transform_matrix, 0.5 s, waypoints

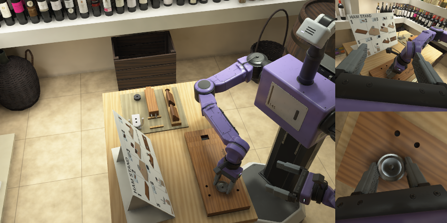R 515 67 50, 29 8 -95, 27 -96 0, 55. L 487 250 342, 39 -90 -19, -92 -40 1, 94. Camera 1109 550 1311, -38 -56 -73, -82 57 -1
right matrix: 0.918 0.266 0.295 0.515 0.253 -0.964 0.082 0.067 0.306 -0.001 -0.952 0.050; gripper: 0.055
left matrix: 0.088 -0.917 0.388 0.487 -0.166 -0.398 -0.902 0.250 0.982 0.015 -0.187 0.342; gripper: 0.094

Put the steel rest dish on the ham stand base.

right matrix: 0.917 0.265 0.297 0.515 0.252 -0.964 0.083 0.067 0.308 -0.001 -0.951 0.050; gripper: 0.068
left matrix: 0.088 -0.917 0.390 0.488 -0.166 -0.400 -0.902 0.250 0.982 0.015 -0.187 0.342
